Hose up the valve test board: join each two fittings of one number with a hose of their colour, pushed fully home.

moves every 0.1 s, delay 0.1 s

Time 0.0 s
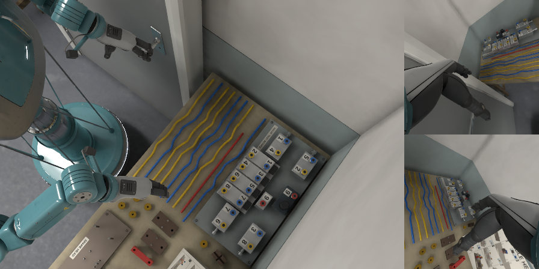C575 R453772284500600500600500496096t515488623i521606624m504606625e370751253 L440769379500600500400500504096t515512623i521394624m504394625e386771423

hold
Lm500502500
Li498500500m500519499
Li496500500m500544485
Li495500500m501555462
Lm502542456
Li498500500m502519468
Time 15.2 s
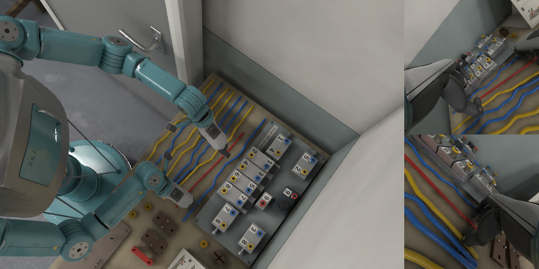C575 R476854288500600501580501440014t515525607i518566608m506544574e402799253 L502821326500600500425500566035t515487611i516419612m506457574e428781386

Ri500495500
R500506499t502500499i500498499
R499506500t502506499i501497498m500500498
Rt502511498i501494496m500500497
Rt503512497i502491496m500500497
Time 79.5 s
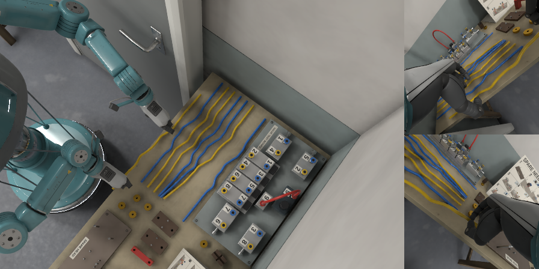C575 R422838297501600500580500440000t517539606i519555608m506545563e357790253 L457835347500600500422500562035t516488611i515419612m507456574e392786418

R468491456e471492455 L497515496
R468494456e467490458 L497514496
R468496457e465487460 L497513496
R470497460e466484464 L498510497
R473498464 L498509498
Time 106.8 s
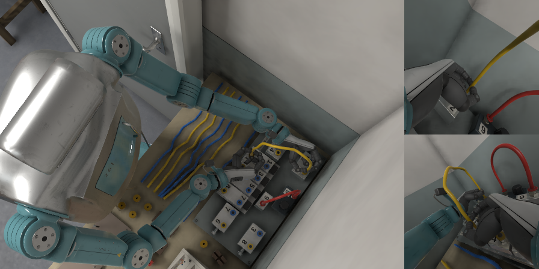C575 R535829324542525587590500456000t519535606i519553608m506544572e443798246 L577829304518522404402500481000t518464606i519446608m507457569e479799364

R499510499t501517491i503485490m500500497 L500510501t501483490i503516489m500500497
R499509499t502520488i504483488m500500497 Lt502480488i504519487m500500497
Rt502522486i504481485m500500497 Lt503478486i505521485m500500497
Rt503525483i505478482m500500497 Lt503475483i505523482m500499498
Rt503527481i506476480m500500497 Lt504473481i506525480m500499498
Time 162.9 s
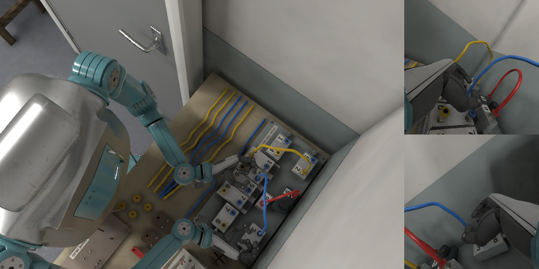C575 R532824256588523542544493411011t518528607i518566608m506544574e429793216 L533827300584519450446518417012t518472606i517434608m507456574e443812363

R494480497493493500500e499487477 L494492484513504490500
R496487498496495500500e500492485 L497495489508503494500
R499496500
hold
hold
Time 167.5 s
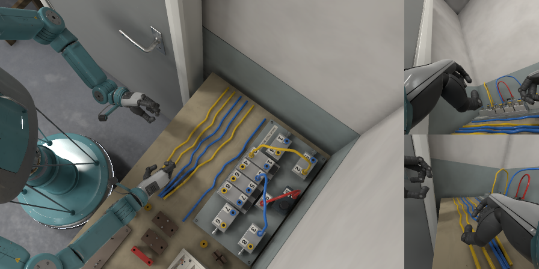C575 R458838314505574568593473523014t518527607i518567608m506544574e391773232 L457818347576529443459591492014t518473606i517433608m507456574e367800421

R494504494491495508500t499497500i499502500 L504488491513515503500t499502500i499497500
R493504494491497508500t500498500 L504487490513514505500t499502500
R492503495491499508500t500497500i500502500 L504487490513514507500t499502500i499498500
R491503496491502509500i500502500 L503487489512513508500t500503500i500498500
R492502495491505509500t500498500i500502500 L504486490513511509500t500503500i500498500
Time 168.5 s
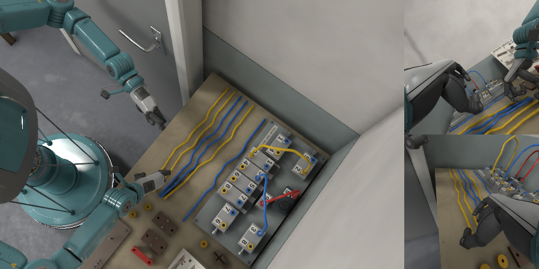C575 R449841307485590540599511512025t516519607i516575608m506544574e391770230 L459805336531577444444562554025t516481606i516425608m507456574e381787427

R494500498489516504500 L503491492514501512500t500503500
R494501499489517503500t500497501i500503500 L503493493514500511500t500503501i500497500
R494501499489517502500 L502493493514499510500
R494501499490517501500t500497502i500503502 L502494493514498509500t499502502i499497502
R496501499489517501500t500498501i500502501 L502496494514498509500t499502502i499498503
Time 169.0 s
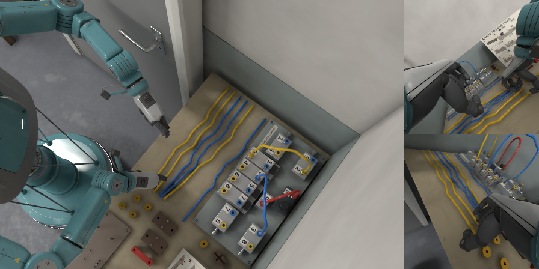C575 R447842306490596528597515482030t516516607i516578608m506544574e393772234 L460802333516592464435538566030t516484607i516422608m507456574e390782421

R496501500489517500500t499498502i499502502 L502497495513498508500t499502502i499498503
R496501501489516499500t499498503i499502503e509502524 L501497495513497507500t500502503i500498503
R496502500489516499500 L501498495513496506500t500502502
R497502500489516498500 L501498495513496506500
R497505501489515498500 L501501496512497505500
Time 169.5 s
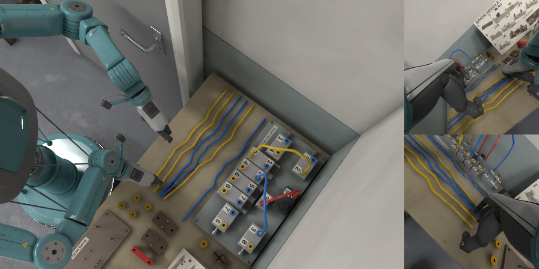C575 R445842305498600509585506448035t515513611i515581612m506544574e397775248 L460801331503599490427510567035t515487611i515418612m507456574e401774410

R497506501491512498500 L501503497511497504500
R498504501494507499500 L501503498
R499502500
L500500500501500500500
hold
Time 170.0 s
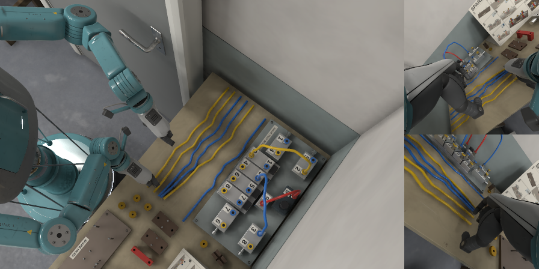C575 R444844305500600500579500438035t515513611i515581612m506544574e397777255 L461802331500600500425500566035t515488611i515418612m507456574e404771406

hold
hold
hold
L500501500
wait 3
R505511506
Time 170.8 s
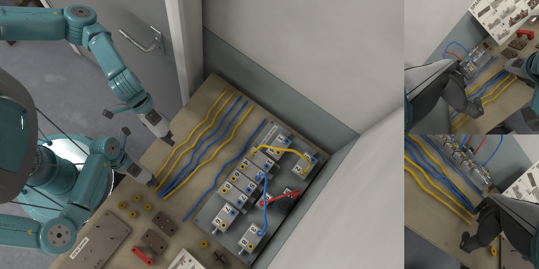C575 R444844305500600500579500439035t515513611i515581612m506544574e397777255 L461802331500600500425500566035t515488611i515418612m507456574e404771405

R510521511500499500500t501502497i501498497
R508521509t500503500i500497500m500500499 L501500500
R503514503t500501497i500498497m499500500
R500509500t500500501i500499500m499500500
R500506499t500503500i501496499m500500498
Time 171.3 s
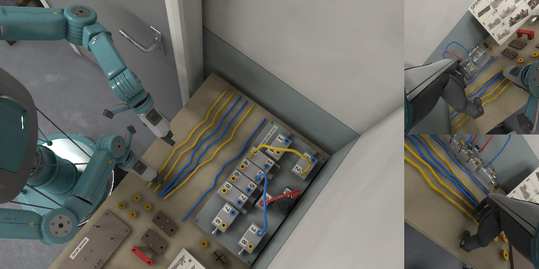C575 R447852308500600500580500439031t515515610i515579611m506544574e396780261 L461802331500600500425500566035t515488611i515418612m507456574e404771405

R500504500t501503497i501497498m501500500
Rt501506496
R500502500t501506497i500499498
R500502500i500495499
R500502500
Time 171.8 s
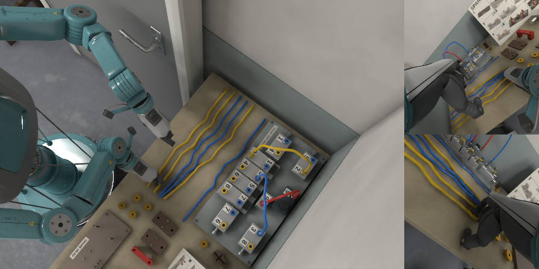C575 R447854308500600500580500439024t516520606i516575608m507544574e396781262 L461802331500600500425500566035t515488611i515418612m507456574e404771405

R499502500t501504500i500501500
R499502500t501505500i500499500
R500502500t500499499i501497499m500500499
R500502500t500499499i501494499m500500497
R500502501t500500499i501494499
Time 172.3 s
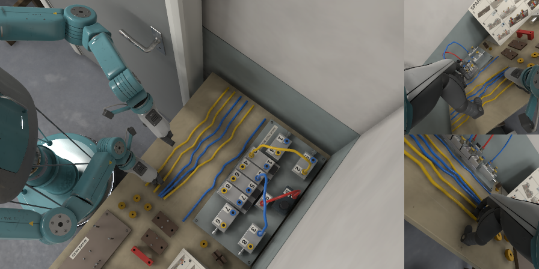C575 R447855308500600500580500439017t517526606i517572607m507544574e395781262 L461802331500600500425500566035t515488611i515418612m507456574e404771405

R500502501t500503499i500495499m500500497
Rt500504500i500495500m500500497
Rt501505500i501495500m500500497
Rt501505499i501495499m500500497
Rt501506499i501495499m500500497
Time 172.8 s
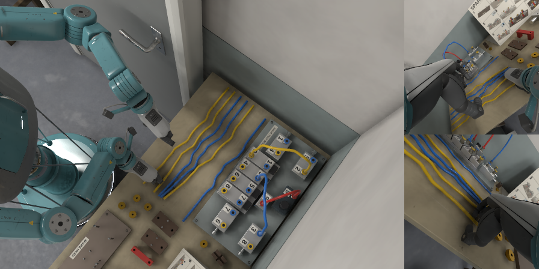C575 R447855308500600500580500439011t517528605i518564606m507544569e395782262 L461802331500600500425500566035t515488611i515418612m507456574e404771405

Rt501506499i501494499
Rt501506499i501495499m500501498
Rt501506499i501494499m500501498
Rt501506498i501494499m500501498
Rt500506498i500494499
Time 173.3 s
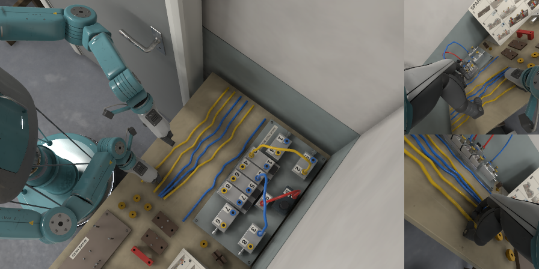C575 R447855308500600500580500439000t518536604i519556604m507544565e395782262 L461802331500600500425500566035t515488611i515418612m507456574e404771405

Rt501507498i501493498m500500499
Rt501509497i501492497
Rt501510496i502491496
Rt501511495i502490495
Rt501511494i501489494
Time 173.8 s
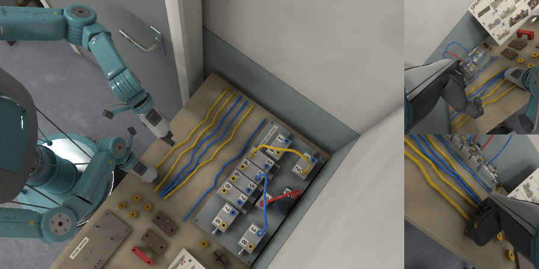C575 R447855308500600500580500439000t518537605i520555606m507545564e395782262 L461802331500600500425500566035t515488611i515418612m507456574e404771405

Rt501511494i499488494
Ri497489494m500500499
Rt502512494
Ri500488493
hold
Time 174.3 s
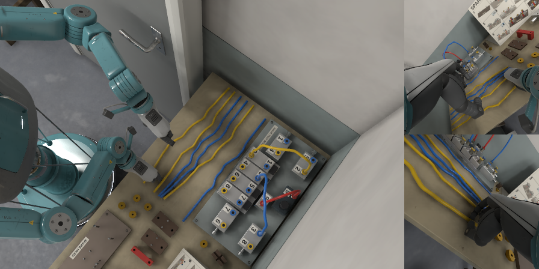C575 R447855309500600500580500440000t517538605i519555607m507545563e395782262 L461802331500600500425500566035t515488611i515418612m507456574e404771405

hold
R500501499
R500498499t503516491i502484490m500500501e502496499
R500492499i502484489m500500502e504493497
R500486499t503517490i503483488 L500502500
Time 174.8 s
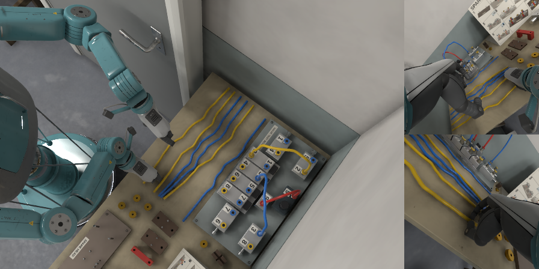C575 R447854308500600500580500439000t517538605i520555608m507545563e396781262 L461802331500600500425500566035t515488611i515418612m507456574e404771405

R497482496t503518489i503482487m500500502 L502512504
R493480492t504519489i504482487 L506523508
R486478485 L509534511
R481476478t504520488i504481486 L510540513
R475478471 L509542514
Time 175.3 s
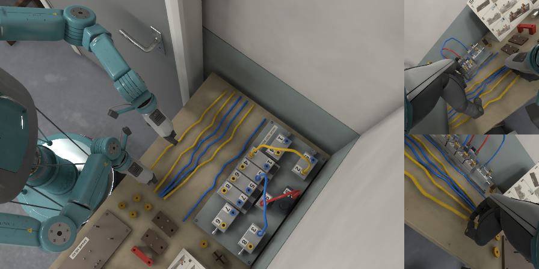C575 R444845305500600500580500439000t517539605i519555608m507545565e397777255 L463810333500600500425500566035t515488611i515418612m507456574e402774406

R470482466t504521486i505479484e491491458 L509540513
R467487463e488491457 L509537512
R466490462e484492458 L508533511
R466493462t504522485i505478483m500500499e480494460 L507530510
R466495463e477493462 L507527509
